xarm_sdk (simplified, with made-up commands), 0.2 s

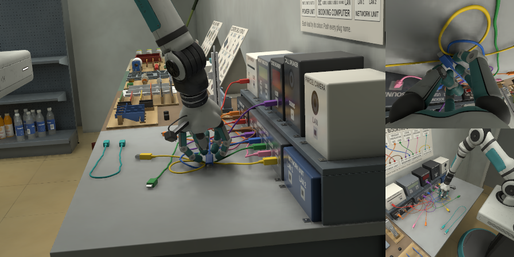R 591 47 28, 17 34 -93, 13 92 36, 30, tips 0 28 100, 23 -7 147, 12 17 147, -12 17 147, -23 -8 146. Base. Camera 515 -1166 379, 3 97 -23, 100 -5 -7
arm.set_servo_cartesian([591.1, 47.5, 28.2, 158.7, 6.2, 169.3])
arm.set_gripper_position(162)
arm.move_thumb(0.0, 28.1, 100.5)
arm.move_index(23.3, -7.3, 146.6)
arm.move_middle(11.7, 16.9, 147.0)
arm.move_ring(-12.0, 16.7, 146.8)
arm.move_little(-22.8, -7.6, 146.3)
base.move(0.0, 0.0, 0.0)

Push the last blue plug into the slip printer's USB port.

arm.set_servo_cartesian([592.3, 48.5, 26.2, 158.8, 3.9, 170.8])
arm.set_gripper_position(160)
arm.move_thumb(0.0, 27.9, 100.4)
arm.move_index(23.4, -7.2, 146.5)
arm.move_middle(11.9, 17.0, 147.0)
arm.move_ring(-12.0, 16.6, 146.7)
arm.move_little(-22.9, -7.7, 146.2)
base.move(0.1, 0.0, 0.0)
